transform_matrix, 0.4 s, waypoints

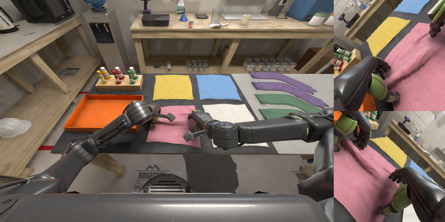R 371 -128 22, 16 4 -99, 97 17 16, 85, tips 15 -3 124, 21 96 125, 4 96 126, -13 97 122, -28 97 106. L 415 55 15, 1 0 -100, -98 18 -1, 68, tips 15 -5 124, 21 -88 125, 4 -88 125, -12 -88 122, -28 -89 109. Base. Head 0 52. Camera 97 -1 497, 61 0 -79, 0 -100 0
right matrix: -0.174 0.972 0.158 0.371 0.985 0.169 0.045 -0.128 0.017 0.163 -0.986 0.022; gripper: 0.085; thumb: 0.015 -0.003 0.124; index: 0.021 0.096 0.125; middle: 0.004 0.096 0.126; ring: -0.013 0.097 0.122; little: -0.028 0.097 0.106
left matrix: -0.177 -0.984 0.010 0.415 -0.984 0.177 0.002 0.055 -0.004 -0.010 -1.000 0.015; gripper: 0.068; thumb: 0.015 -0.005 0.124; index: 0.021 -0.088 0.125; middle: 0.004 -0.088 0.125; ring: -0.012 -0.088 0.122; little: -0.028 -0.089 0.109
base: 0.000 0.000 0.000
head: 0.000 0.909

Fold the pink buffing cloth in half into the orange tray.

right matrix: -0.172 0.982 0.074 0.378 0.985 0.171 0.025 -0.129 0.012 0.078 -0.997 0.025; gripper: 0.089; thumb: 0.016 -0.006 0.124; index: 0.021 0.097 0.125
left matrix: -0.178 -0.984 0.010 0.415 -0.984 0.178 0.002 0.055 -0.004 -0.009 -1.000 0.018; thumb: 0.014 -0.005 0.124; middle: 0.004 -0.089 0.125; little: -0.028 -0.091 0.109
head: 0.002 0.909
